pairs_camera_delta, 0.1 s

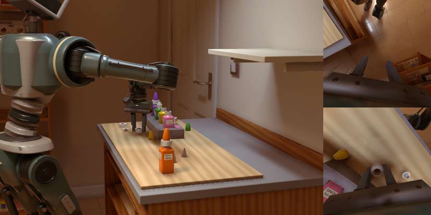R -96 91 1845, 0 98 18, -94 -6 33, 33. L -467 -129 2106, 0 98 19, -92 -7 39, 52. Base. Camera 1320, 0 -98 -18

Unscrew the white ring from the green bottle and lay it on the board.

R: position x=+0 y=+4 z=+1 grip=-6 | L: position x=+0 y=+0 z=+0
